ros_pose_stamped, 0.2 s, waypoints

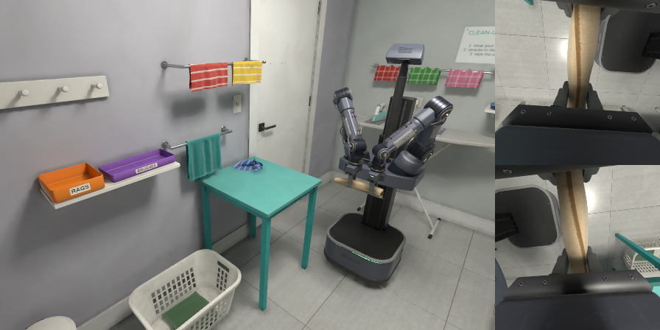R 414 -20 83, -1 0 -100, 100 -2 -1, 31. L 417 99 82, 0 0 -100, -100 2 0, 30. Base. Camera 1824 495 796, -67 -62 -40, -68 73 1
right_pose: {position: {x: 0.4136, y: -0.0199, z: 0.0828}, orientation: {x: -0.715, y: -0.699, z: 0.002, w: 0.002}}
right_gripper: {position: 0.0309}
left_pose: {position: {x: 0.4172, y: 0.0987, z: 0.0823}, orientation: {x: 0.699, y: -0.715, z: 0.001, w: 0.001}}
left_gripper: {position: 0.0299}
base: {forward: 0.0000, left: 0.0000, turn_left: 0.000}

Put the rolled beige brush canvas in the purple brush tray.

right_pose: {position: {x: 0.4137, y: -0.0199, z: 0.0830}, orientation: {x: -0.715, y: -0.699, z: 0.002, w: 0.001}}
right_gripper: {position: 0.0270}
left_pose: {position: {x: 0.4170, y: 0.0988, z: 0.0824}, orientation: {x: 0.699, y: -0.716, z: 0.000, w: 0.001}}
left_gripper: {position: 0.0262}
base: {forward: 0.0000, left: 0.0086, turn_left: 0.000}
